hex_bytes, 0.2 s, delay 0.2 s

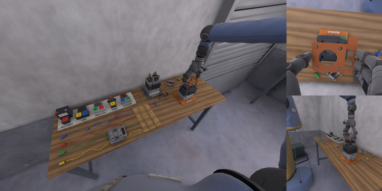R 402 580 708, 0 100 -1, -91 -1 -42, 110, tips 0 -68 177, 15 64 178, -15 64 178. Base. Head -4 47. Camera 804, 0 74 67, 100 0 0

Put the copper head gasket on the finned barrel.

8087F7806800800800606800800800800800800800800800800800800800800
